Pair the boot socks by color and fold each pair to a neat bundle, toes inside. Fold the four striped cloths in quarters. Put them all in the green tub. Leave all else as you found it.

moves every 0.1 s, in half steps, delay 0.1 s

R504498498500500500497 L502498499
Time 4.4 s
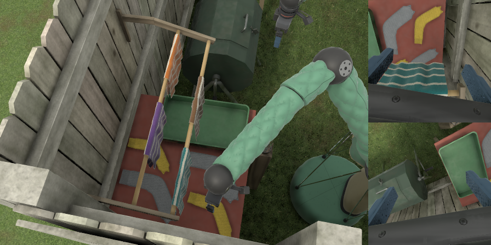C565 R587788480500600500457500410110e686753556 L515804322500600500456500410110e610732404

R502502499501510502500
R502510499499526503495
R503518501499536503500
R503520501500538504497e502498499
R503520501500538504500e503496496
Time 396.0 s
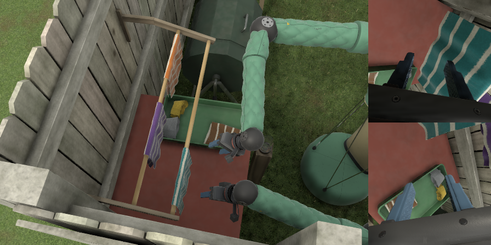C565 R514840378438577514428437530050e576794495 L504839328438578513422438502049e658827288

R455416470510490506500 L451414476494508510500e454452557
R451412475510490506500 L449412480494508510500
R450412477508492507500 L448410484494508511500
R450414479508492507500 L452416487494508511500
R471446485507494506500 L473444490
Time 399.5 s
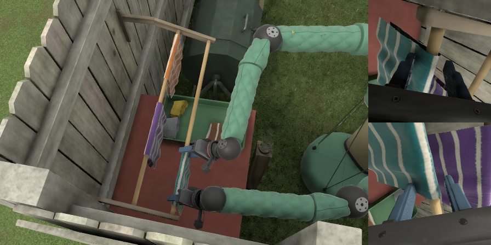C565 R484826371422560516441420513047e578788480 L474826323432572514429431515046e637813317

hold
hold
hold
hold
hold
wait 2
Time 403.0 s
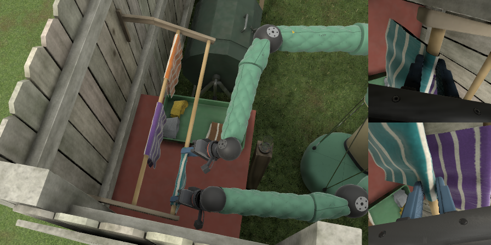C565 R484826371422560517441420513021e578788479 L474826323433573514429431515021e637813318

R515490495 L514486498
R518488496 L516484497501500502497
R518488496 L516482497
R520486495 L517482499
R517488494 L517482499
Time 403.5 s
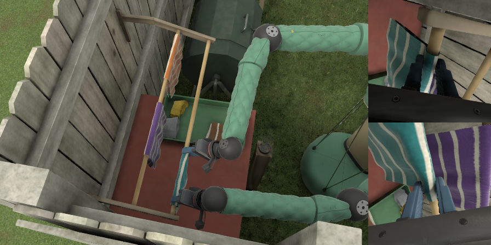C565 R485825371422560517441420513021e578787480 L475825322433572515429431515020e639813315

R515490495500500500497 L514486498500500500497
R510492498500500500497 L509490496e482484542
R507492497500500500497 L508490498500500500497
R506494499500500500497 L508490498
R506496499500500500497 L509494500500500500497
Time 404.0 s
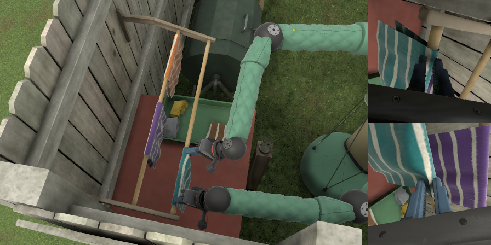C565 R488823370422560516441420513013e578786480 L477822322433572514429431515012e640811313

R504494500500500500497
L507494501501500502497
R506496499500500500497
hold
hold
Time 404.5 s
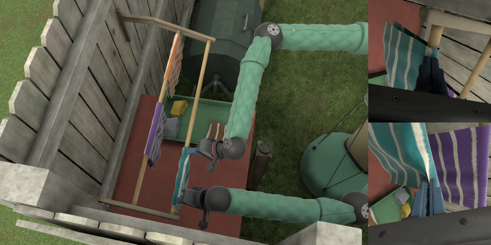C565 R488823370422560516441420513003e578786480 L478822322432572515429431515000e640812312

L507494501
R504496500500500500497
hold
R504496500
R504496500500500500507
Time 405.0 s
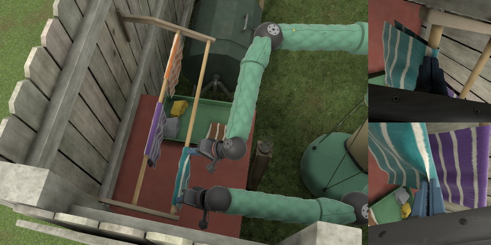C565 R488823370422560516441420513003e578786480 L478822322432572515429431515000e640812311

hold
hold
hold
hold
hold
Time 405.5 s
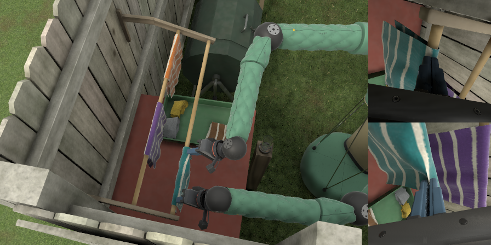C565 R488823370422560516441420513003e578786480 L478822322432572515429431515000e640812311

hold
hold
hold
hold
hold
R504498500500500500490 L512496497502500514513
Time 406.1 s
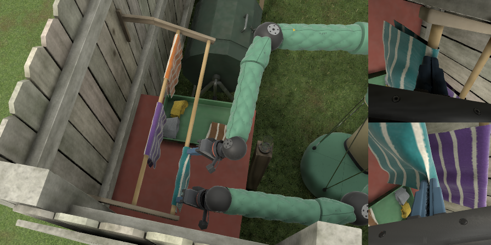C565 R488823370422560516441420513003e578786480 L478822322432572515429431515000e640812311

L516494492506500528527
L519498484509500533500
R505494496 L517494490507500534532
L513496494507500534500
L509496500509500533505
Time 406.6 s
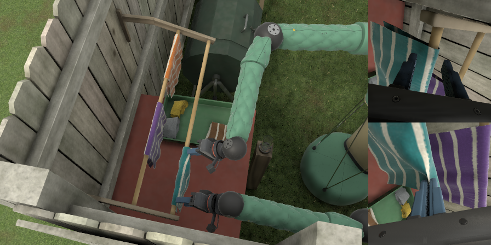C565 R489823370422560516441420513003e578786480 L481822321417553517448415512040e649823298

L504502503509500533500
L502502504506500532504
L500506504506502532500
L501508502508502532505
L501504502508500532500
